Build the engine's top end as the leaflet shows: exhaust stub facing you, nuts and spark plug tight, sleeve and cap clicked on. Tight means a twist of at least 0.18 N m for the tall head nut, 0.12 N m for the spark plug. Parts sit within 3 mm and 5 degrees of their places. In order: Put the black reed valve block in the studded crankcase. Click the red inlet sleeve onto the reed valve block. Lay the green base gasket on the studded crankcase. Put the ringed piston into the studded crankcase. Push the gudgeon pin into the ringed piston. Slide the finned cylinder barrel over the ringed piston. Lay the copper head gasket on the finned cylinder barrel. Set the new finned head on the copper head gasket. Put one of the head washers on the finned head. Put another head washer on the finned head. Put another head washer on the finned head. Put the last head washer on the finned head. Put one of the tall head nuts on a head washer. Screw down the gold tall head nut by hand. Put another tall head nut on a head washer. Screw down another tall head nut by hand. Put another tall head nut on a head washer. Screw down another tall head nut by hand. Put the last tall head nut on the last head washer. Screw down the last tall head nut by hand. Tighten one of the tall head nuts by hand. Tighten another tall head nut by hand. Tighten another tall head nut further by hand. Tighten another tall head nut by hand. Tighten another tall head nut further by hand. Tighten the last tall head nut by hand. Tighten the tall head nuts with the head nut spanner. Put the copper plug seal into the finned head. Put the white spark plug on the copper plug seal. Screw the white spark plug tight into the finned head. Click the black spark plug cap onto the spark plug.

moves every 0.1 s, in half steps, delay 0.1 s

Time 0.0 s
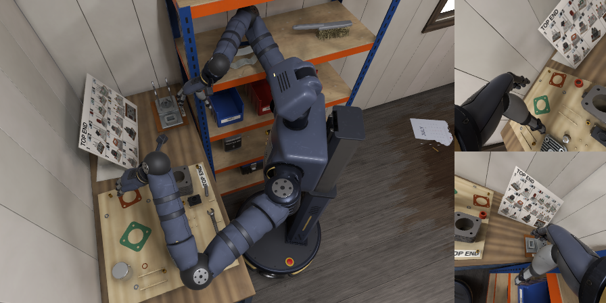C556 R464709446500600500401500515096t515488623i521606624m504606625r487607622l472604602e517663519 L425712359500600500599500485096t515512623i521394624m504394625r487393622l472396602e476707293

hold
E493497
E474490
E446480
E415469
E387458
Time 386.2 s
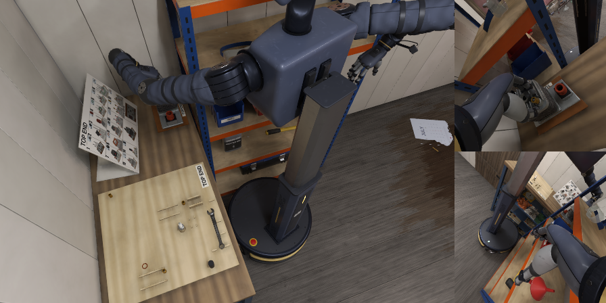C556 R646723494500600500412500452096t515488623i521606624m504606625r487607622l472604602e668623451 L410737498500600499406499466030t515476625i524431625m506431625r490460566l479461560e431678434

L501498496502390500500
L502498498502392500500
L502498502502402500500
L503498503504438499500
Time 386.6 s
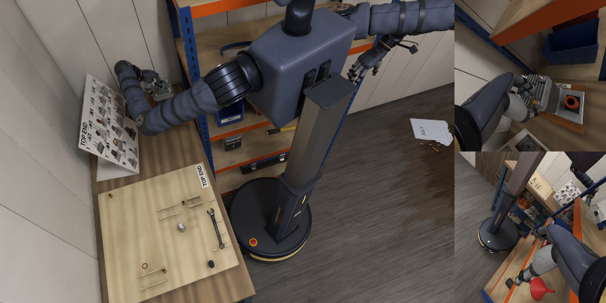C556 R645723493500600500412500452096t515488623i521606624m504606625r487607622l472604602e668623451 L410737497500600499459499409030t515476625i524431625m506431625r490460566l479461560e431688408

hold
L498500500500496500500
L498500500
hold
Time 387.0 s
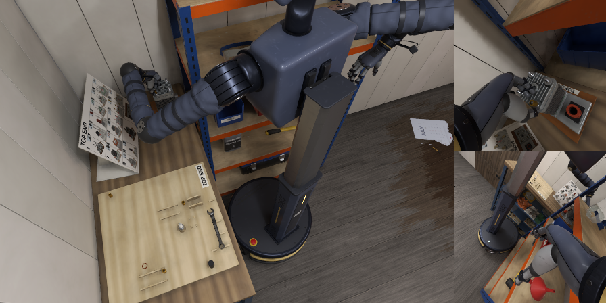C556 R645723494500600500412500452096t515488623i521606624m504606625r487607622l472604602e668623451 L411737498500600500477500403030t515476625i524431625m506431625r490460566l479461560e432690402

hold
hold
hold
hold
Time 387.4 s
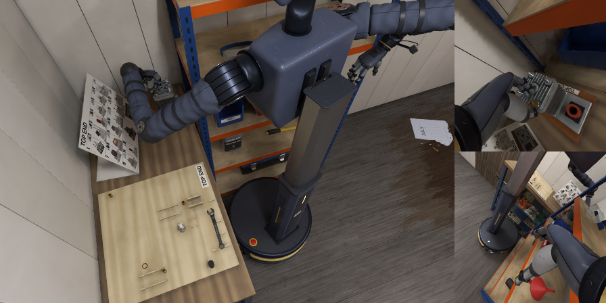C556 R645723494500600500412500452096t515488623i521606624m504606625r487607622l472604602e668623451 L411737498500600500477500403030t515476625i524431625m506431625r490460566l479461560e432690402

hold
L493500495t500495500i500505500m500505500
L488500492
Lt500495500i500505500m500505500
Lt500495500i500505500m500505500
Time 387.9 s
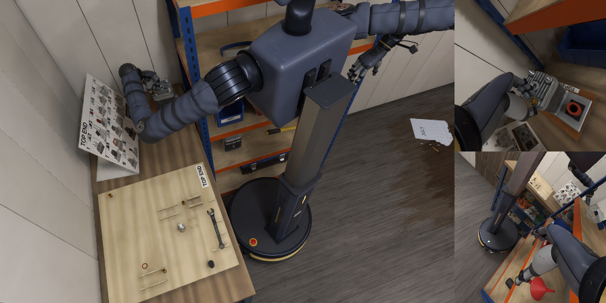C556 R645723494500600500412500452096t515488623i521606624m504606625r487607622l472604602e668623451 L409737497500600500477500403021t515471625i524435625m506436625r490460566l479461560e432690401

Li500505500m500505500
Lt500495500i500505500m500505500
Lt499495500i500505500m500505500
Lt500495500i500506500m500505500
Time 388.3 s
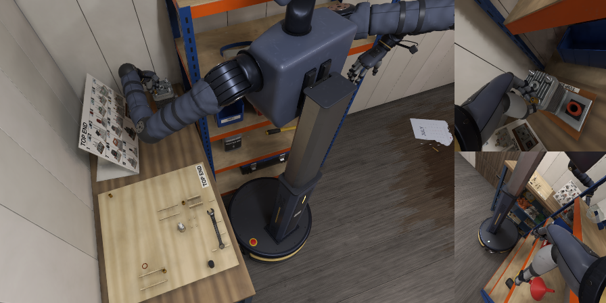C556 R645723494500600500412500452096t515488623i521606624m504606625r487607622l472604602e668623451 L409737497500600500477500403010t515467625i524441626m506442625r490460566l479461560e432690401

Lt500500499i500501500m500505500
Lt500501499m500505500
L500500498t501487496i498508497m500504498
Lt504465485i496519493m499513492r500500498l500500498
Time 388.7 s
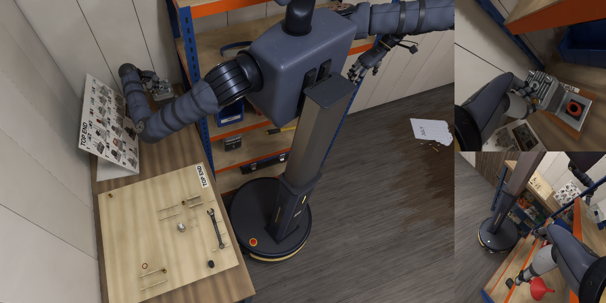C556 R645723494500600500412500452096t515488623i521606624m504606625r487607622l472604602e668623451 L409737497500600500477500403006t515466624i524442626m506448625r490460566l479461560e432690401

Lt508450469i494528486m498520485r500500497l501500497
Lt510449463i493533482m498519486r500500497
L501500504500502502500i492535480r500500497l501499497
L501498506500516502500t510451464r500500497
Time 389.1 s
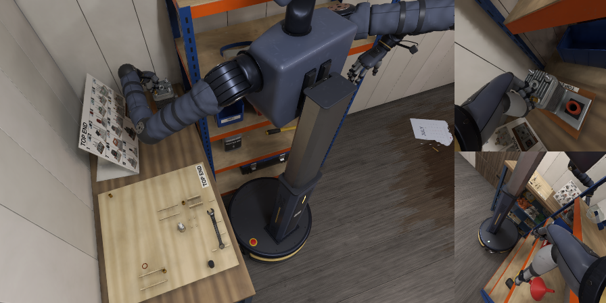C556 R645723493500600500412500452096t515488623i521606624m504606625r487607622l472604602e668623451 L409737496500600500477500403000t514460623i525441627m505455621r490460563l479461557e432690401

L501498506500528500500t510451464i491536480m499516488r500500497l500500498
L501500506500522500500r500500497l500500498
Ll500500498
Li490538479m499510492r500499498l500499498
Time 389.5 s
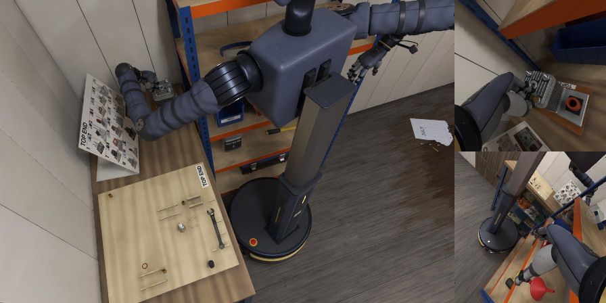C556 R645723494500600500412500452096t515488623i521606624m504606625r487607622l472604602e668623451 L408737496500600501464500407000t516459623i526440627m505463616r490460559l479460554e431689404

Lt508452465i489539478m499504497r500499498l500499498
L506500507500504500500
L504500509498518500500
L504498509498528500500t510454466i488540477r499499499l500499499
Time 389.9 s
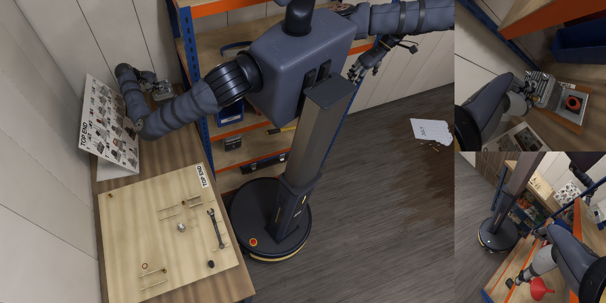C556 R645723493500600500412500452096t515488623i521606624m504606625r487607622l472604602e668623451 L408737496500600501462501407000t514457623i527440627m504467613r490459557l478459552e431689404

L506498509500522500500
hold
Lr500498499
hold
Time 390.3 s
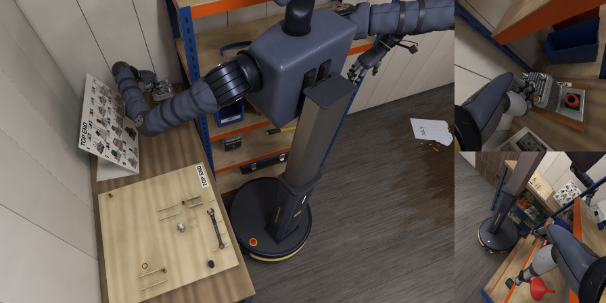C556 R645723493500600500412500452096t515488623i521606624m504606625r487607622l472604602e668623451 L408737496500600500452500412000t515457623i527440627m504467613r490458556l478458551e431688407

hold
L506500509500518500500
L507500511500530500500
L506498509500522500500t510455467i488541476
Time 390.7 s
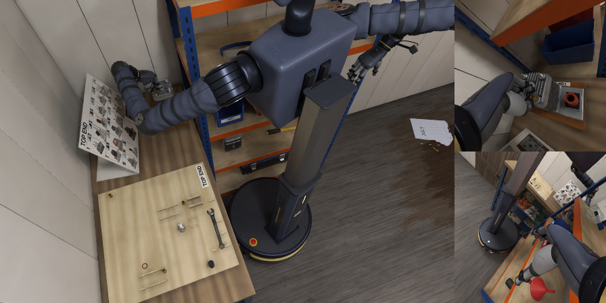C556 R645723493500600500412500452096t515488623i521606624m504606625r487607622l472604602e668623451 L408737496500600500445500417000t515457623i527440627m504467613r490457555l478458551e430688409

L506498509500510500500
hold
hold
hold
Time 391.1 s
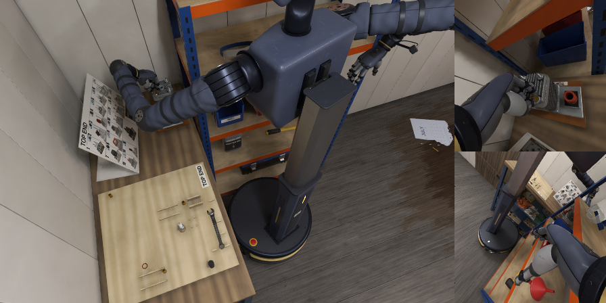C556 R645723493500600500412500452096t515488623i521606624m504606625r487607622l472604602e668623451 L408737496501600500440500420000t515457623i526440627m504467613r490457555l478458551e430687412

hold
hold
Lt512456468i488542475
hold
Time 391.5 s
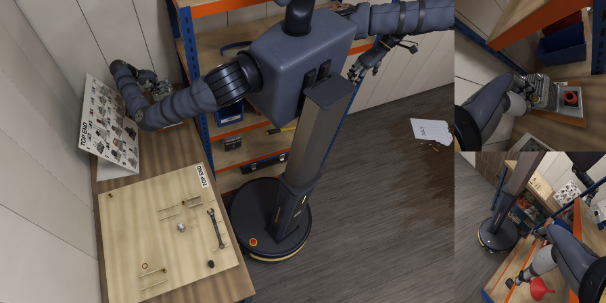C556 R645723493500600500412500452096t515488623i521606624m504606625r487607622l472604602e668623451 L408737496501600500440500420000t513456622i526440627m504468612r490456555l478458551e430687412

hold
L506500509500510502500
L506500509500520502500
L506500509500524500500
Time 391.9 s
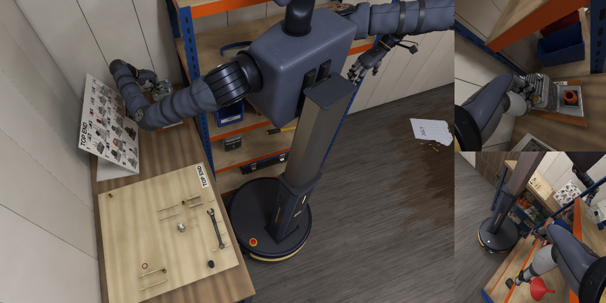C556 R645723493500600500412500452096t515488623i521606624m504606625r487607622l472604602e668623451 L408737496500600500436500423000t514457623i527440627m504468612r490456555l478458551e430687413

L507500511500524500500t512456469i488543474m500501500
L506500509500516500500
Lt507476479i492527484m500502499
R497498497
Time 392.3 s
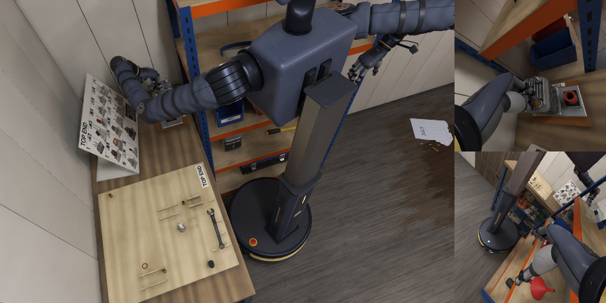C556 R646723494500600500412500452096t515488623i521606624m504606625r487607622l472604602e668623451 L410737499501600500426501432000t516436613i523451624m504468613r490456555l478458551e430685418

R495496495 L497502495500500500500t507477480i492525486 B500500500
L497502497i492526485
L495502497500500500500m500503498
hold
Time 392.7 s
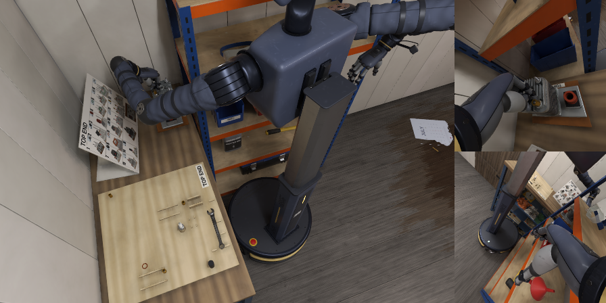C556 R646723494500600500412500452096t515488623i521606624m504606625r487607622l472604602e668623451 L411737499501600501426501432000t516435613i524451624m504468613r490456555l478458551e430686418

hold
Lm499503498
hold
hold
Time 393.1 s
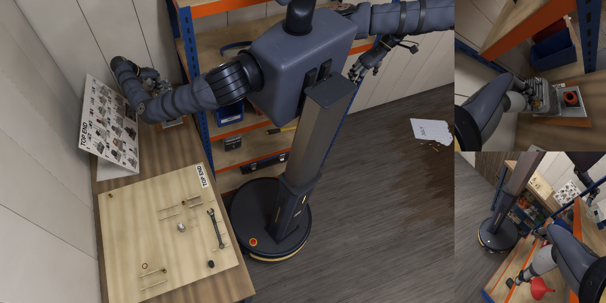C556 R646723494500600500412500452096t515488623i521606624m504606625r487607622l472604602e668623451 L411737499501600501426501432000t516434613i524451624m504468613r490456555l478458551e430686418

hold
L493484495t506480483i492524486m500502499
L493472495t505485489i493521489m500500501
L493476495t504490494i494518491m500497503
Lt503495498i495514494m500494505
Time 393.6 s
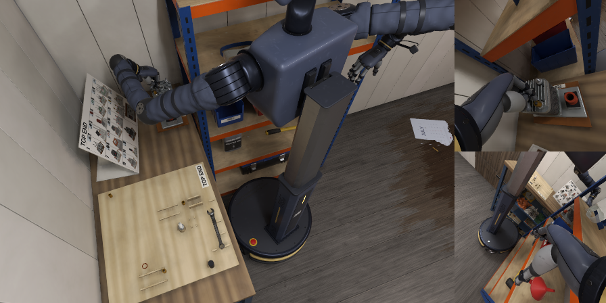C556 R646723494500600500412500452096t515488623i521606624m504606625r487607622l472604602e668623451 L411734499501600501426501432000t516435613i524451624m505467614r490456555l478458551e430685418

Lt501504503i497508497m501491507
Lt500508505i497505498m502489507r500501501l500501501
Lt499512506i497505498m502488507r500501503l501501502
Lt500509505i497507498m501490506r500501503
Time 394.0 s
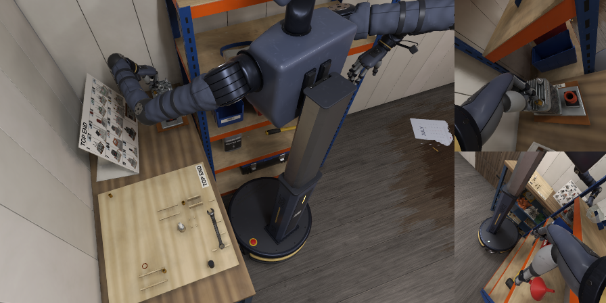C556 R645723494500600500412500452096t515488623i521606624m504606625r487607622l472604602e668623451 L410733498501600501427501432000t516437615i525449626m504465617r490457556l478458551e429684417

L500500502t500508504i497508497m501491505
L500500502t500509505i496508497m501490505
Lt500511506i496507497m501490506l500500501
Lt500509505i497507497m501490506
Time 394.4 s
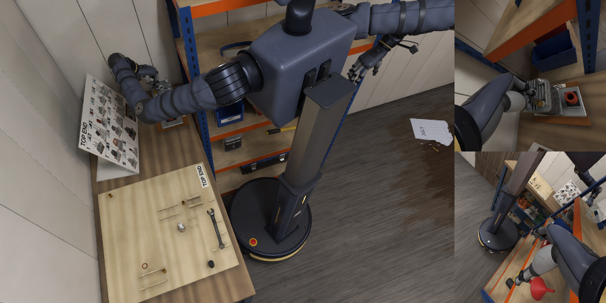C556 R646723494500600500412500452096t515488623i521606624m504606625r487607622l472604602e668623451 L410733498501600501426501432000t516437616i525448626m505464617r490458558l479459553e429684418

Lt500510505
hold
Lt500510505
L502500498500502500500t500512506i498505499m501489506
L503500493498508500500t499523508i499497500m502480507r500500502l501501502
L502500491498510502500t499535509i500487500m502470508r500502506l501502503
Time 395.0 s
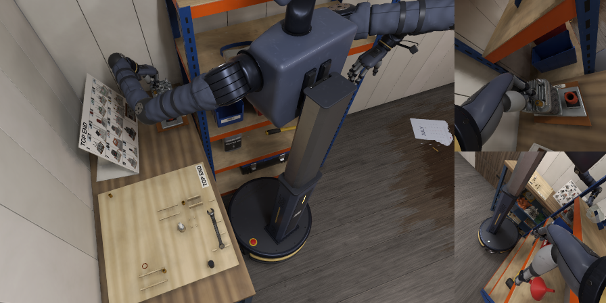C556 R646723494500600500412500452096t515488623i521606624m504606625r487607622l472604602e668623451 L410733498501600501426501433000t516437616i525447626m505464618r490458559l479459553e429684418

Lt499538508i499486499m501472507r500501504l500501502
Li498487498r500500503l500500502
Lt498529507i499489500m501478507r500500502l500500502
Lr500501503
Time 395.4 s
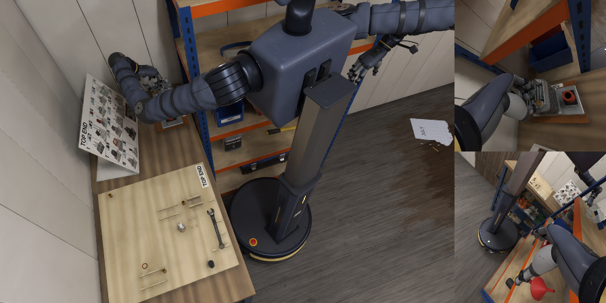C556 R646723494500600500412500452096t515488623i521606624m504606625r487607622l472604602e668623451 L410733497500600500423500436021t515471623i524433626m506437624r490459564l479460557e429684418

Lr500501501l500500502
Lr500501501
Ll500500501
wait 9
L498506498
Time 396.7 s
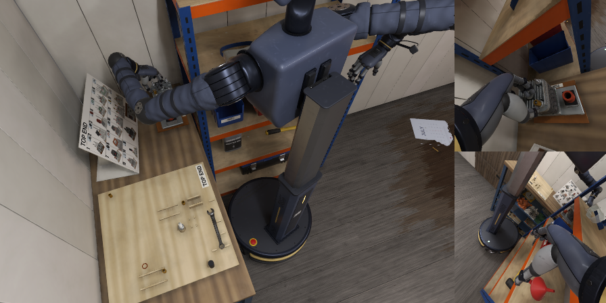C556 R646723494500600500412500452096t515488623i521606624m504606625r487607622l472604602e668623451 L410733497500600500423500436029t515475624i524431626m506431625r490460566l478461559e429684418

L498514498
L500518498
L500516500
L500510500
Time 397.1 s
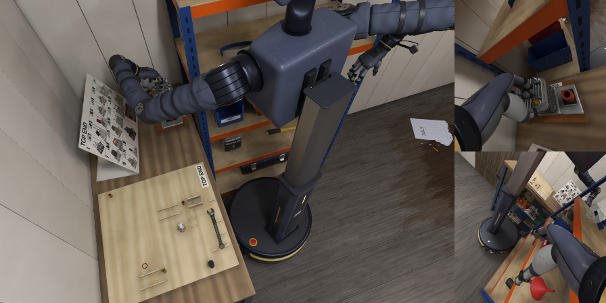C556 R646723494500600500412500452096t515488623i521606624m504606625r487607622l472604602e668623451 L410736497500600500423500436029t515475624i524431626m506431625r490460566l478461559e430685418

hold
hold
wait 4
Lt500495500i500506500m500504500
L498500500
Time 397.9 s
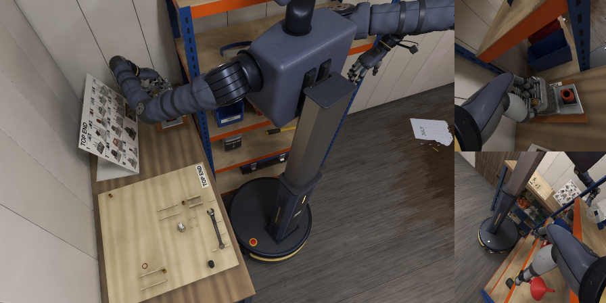C556 R646723494500600500412500452096t515488623i521606624m504606625r487607622l472604602e668623451 L410737497500600500423500436029t515475624i524431626m506431625r490460566l478461559e430685418

Li499506500m500504500
L500500502t500496500i499506500m500504500
Li500506500m500504500
Lt499496500i500506499m500504500
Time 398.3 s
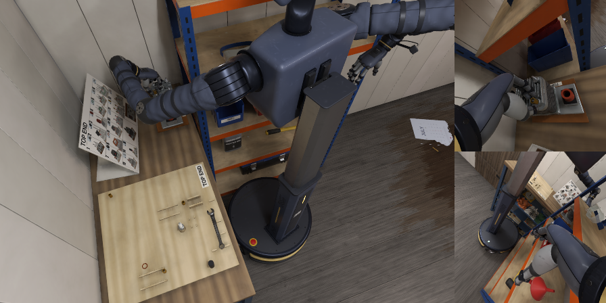C556 R646723494500600500412500452096t515488623i521606624m504606625r487607622l472604602e668623451 L410737497500600500423500436016t516469624i523440626m506437625r490460566l478461559e430685418

Lt499496500i500506499m500504500
Lt500501500i500505500m500504500
Lt500501500i500499500m500505500
Li500499499m500505500
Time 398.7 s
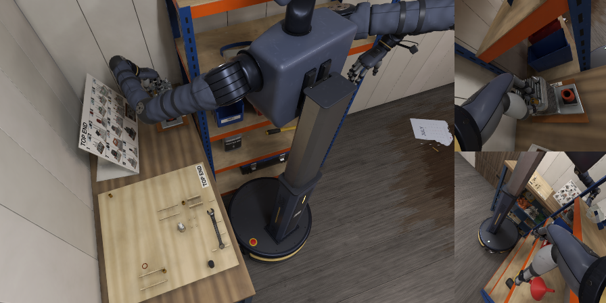C556 R646723494500600500412500452096t515488623i521606624m504606625r487607622l472604602e668623451 L410736497500600500423500436011t515469625i524444626m506442625r490460566l478461559e430685418

Lm500505500
Lm500505500
Lt501488497i499505499m500503498
Lt504468486i497515494m499512492r500500498l500500498
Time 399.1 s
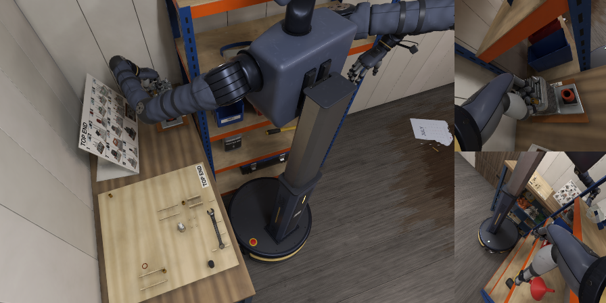C556 R646723494500600500412500452096t515488623i521606624m504606625r487607622l472604602e668623451 L410737497500600500423500436008t515469625i524443625m506448625r490460566l478461559e430685418

Lt507454473i495524489m498519487r500500497l501500497
Lt508453469i494526486m497518488r500500497
Lt508454470i493528485r500500497l501499498
Lt508455471i493531484m499512492r500500497l501500498
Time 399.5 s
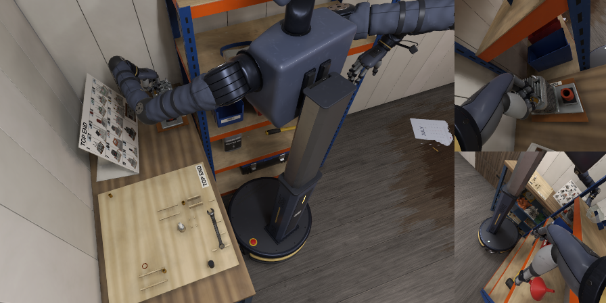C556 R645723494500600500412500452096t515488623i521606624m504606625r487607622l472604602e668623451 L409737497500600500423500436000t515462623i524443626m505458619r490460563l479461556e430685418

L505500503500504498500t508455471m499513492r500500497l500500498
L509498504500518498500t508460474i492530483m499506497r500500497l500500498
L509498504500528500500t508461474i491531482r500499497l500500498
L509500504500522500500
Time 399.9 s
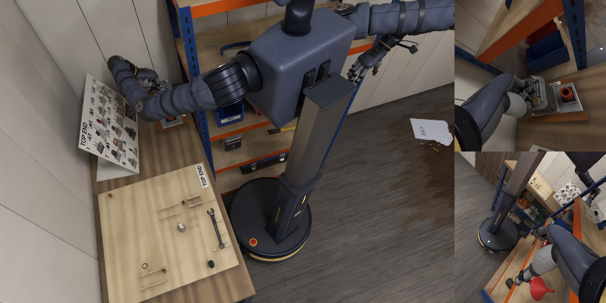C556 R645723493500600500412500452096t515488623i521606624m504606625r487607622l472604602e668623451 L409737497501600500419501442000t515458622i525444626m504467614r490460559l479460554e430684420

Li491532482r500499498l500499498
Lt511463473i491528485m500503498r500499499
Lt506476482i493521489r500499499
Lr499499499l500499499
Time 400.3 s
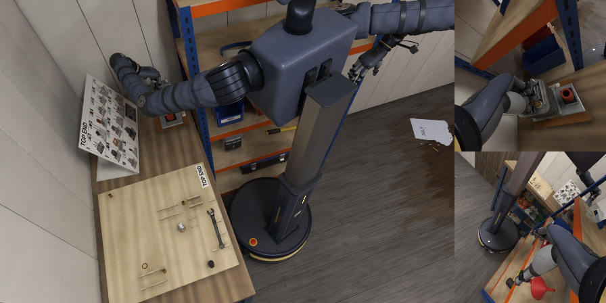C556 R646723494500600500412500452096t515488623i521606624m504606625r487607622l472604602e668623451 L411736498501600500415501447000t515439614i523452623m504467614r490459557l479459552e430683424

L490500492i493522487m499505497r499499499
L498502498500500500500r500499499 B500500500
Li492524486r500499499
L495502497t506477481r500499500
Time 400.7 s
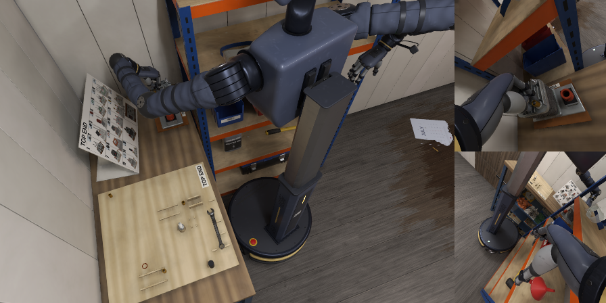C556 R646723494500600500412500452096t515488623i521606624m504606625r487607622l472604602e668623451 L412736498501600500415501448000t515439615i524451624m504467615r490458556l479458551e430683423

hold
hold
L493486497t506479484i493522488m499504497
L493472497t504485490i494518491m500501500
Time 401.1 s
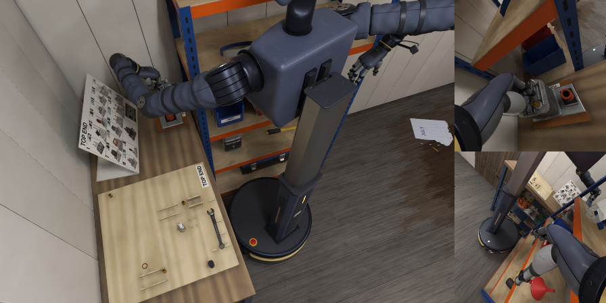C556 R646723494500600500412500452096t515488623i521606624m504606625r487607622l472604602e668623451 L412736498501600500415501448000t516439615i524451624m504467615r490457556l479458551e430683424

L495476497t503491494i495515493m500498502r500499499
Lt502495498i496512495m500496504
Lt502497499i496511496m501494504
Lt501499500i496510496m501493504
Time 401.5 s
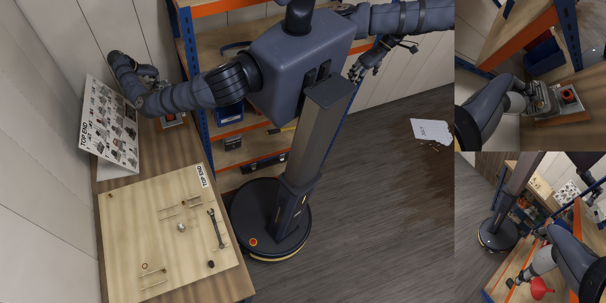C556 R646723493500600500412500452096t515488623i521606624m504606625r487607622l472604602e668623451 L411733498501600500415501447000t517440616i525450625m504466617r490456555l479458551e430682423

Lt500503502i496509496m502491504r500501501
Lt500506503i497509496m502490505l500500501
Lt501503502i496510496m501492505
L500500500t500502501i496510496
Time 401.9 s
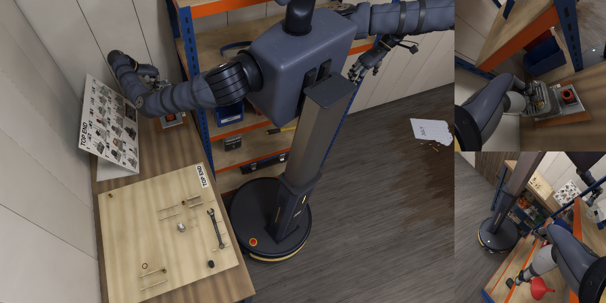C556 R646723493500600500412500452096t515488623i521606624m504606625r487607622l472604602e668623451 L411733498501600500415501447000t516440616i525448626m505465617r490457556l478458552e430682423

Lt500503502i496509497m501492505
Lt500506503i497509497m501491505
Lt500507503
Lt500508504i497509497m501490506r500500501
Lt500507503m501491505
L498500498500504500500t500511504i497505497m501487506r500501502l501501501
L495500497500510500500t499522507i500496499m502477508r500500503l501501504
L495500497498510502500t499532508i501485501m502468509r500501505l501503504
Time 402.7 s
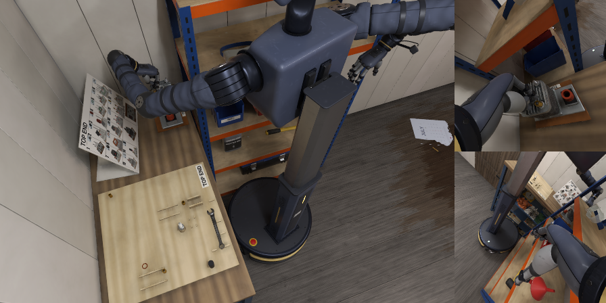C556 R646723493500600500412500452096t515488623i521606624m504606625r487607622l472604602e668623451 L411733498501600500415501448000t516441617i525447626m505465617r490457557l478458552e430682423

Lt499535508i500483500m501471508r500501503l500501505
L500498500500500500500m501473508r500500502l500501504
Li498493500r500500502
L500500498i499498500m500495501l500500502
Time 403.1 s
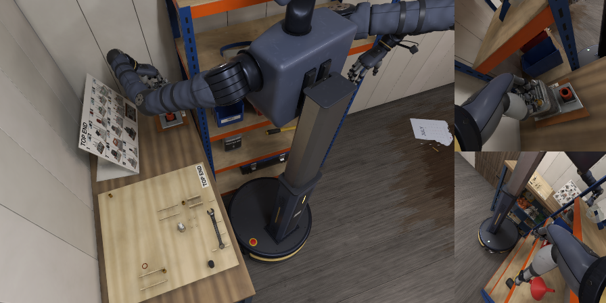C556 R646723494500600500412500452096t515488623i521606624m504606625r487607622l472604602e668623451 L410733498500600500412500452021t516470623i525433625m506435625r490459562l479461558e429681425

Lt500502501r500500502
Lr500500502
Lr500501501
Lr500501501
hold
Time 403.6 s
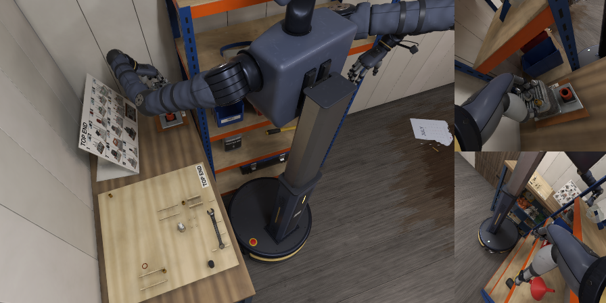C556 R646723493500600500412500452096t515488623i521606624m504606625r487607622l472604602e668623451 L410733497500600500412500452030t515476625i524431625m506431626r490459565l479461560e429681424

hold
L498500498
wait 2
L502508500
L502518500
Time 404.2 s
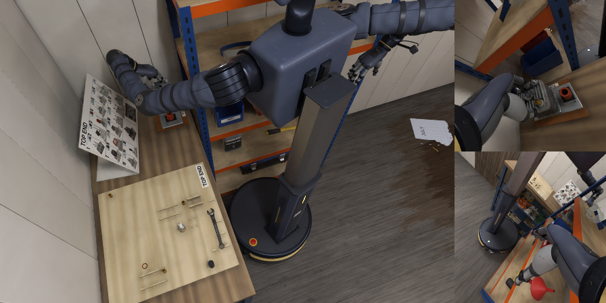C556 R646723493500600500412500452096t515488623i521606624m504606625r487607622l472604602e668623451 L410733497500600500412500452030t515476625i524431625m506431626r490459566l479461560e429681424

L502522500
L502520502
hold
L500504500
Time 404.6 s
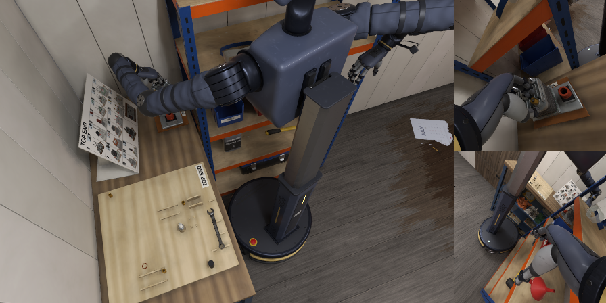C556 R646723493500600500412500452096t515488623i521606624m504606625r487607622l472604602e668623451 L410737497500600500412500452030t515476625i524431625m506431626r490459566l479461560e430682425

hold
hold
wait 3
L500500498500508500500
L502500498500514500500
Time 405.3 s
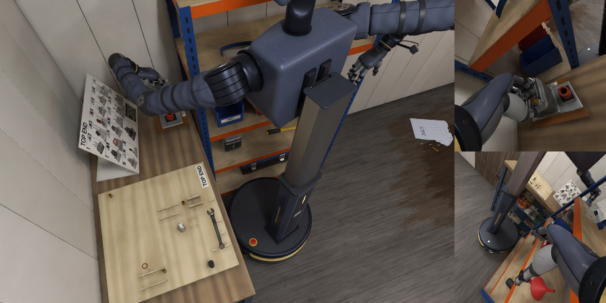C556 R646723493500600500412500452096t515488623i521606624m504606625r487607622l472604602e668623451 L410737497500600500412500452030t515476625i524431625m506431626r490459566l479461560e430683425

L500498500500510502500
L500498500
L500500498500502500500
L500500498
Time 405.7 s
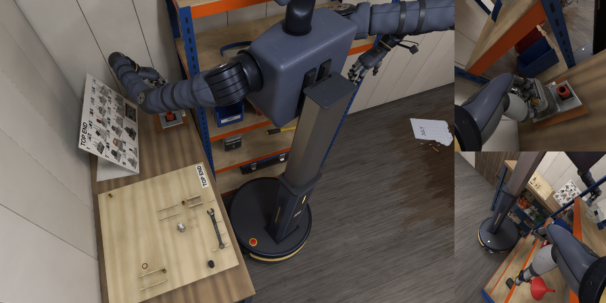C556 R646723494500600500412500452096t515488623i521606624m504606625r487607622l472604602e668623451 L410737497499600500409500458030t515476625i524431625m506431626r490459566l479461560e430682427

hold
Lt501491500i497507500
Lt503474495i498515496
Lt505467489i499516495
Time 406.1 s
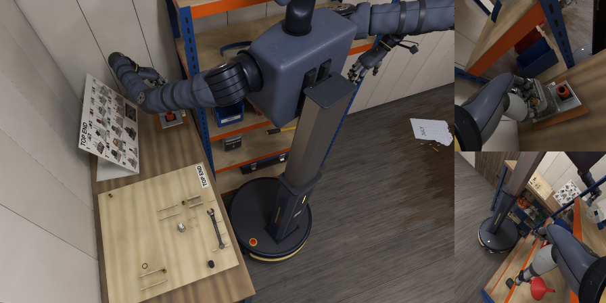C556 R646723493500600500412500452096t515488623i521606624m504606625r487607622l472604602e668623451 L410737497500600500409500459028t515474625i523432626m506431626r490459566l479461560e431682427

Lt506465484i499516494
Lt506464479i498515493
Lt506464478
Lt505465478
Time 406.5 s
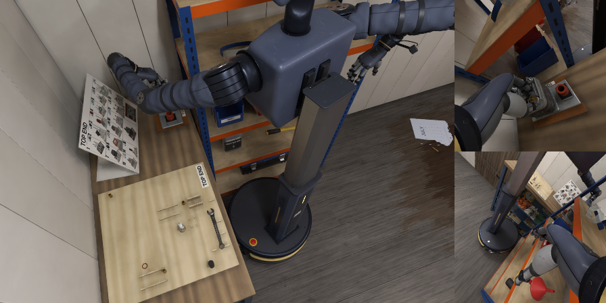C556 R645723493500600500412500452096t515488623i521606624m504606625r487607622l472604602e668623451 L409737497500600500409500458011t517461623i522440624m506431626r490459566l479461560e430681427

hold
hold
Li500519492
hold
hold
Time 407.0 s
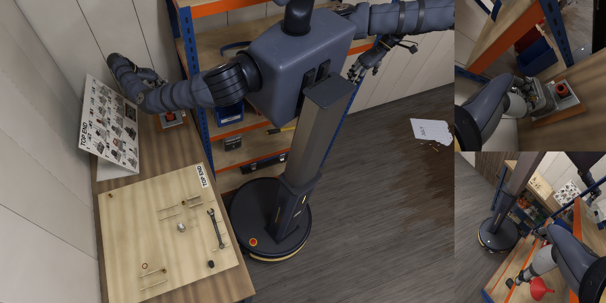C556 R645723493500600500412500452096t515488623i521606624m504606625r487607622l472604602e668623451 L409737496500600500409500458010t516459622i523438624m506431626r490459566l479461560e430681427

hold
hold
hold
hold
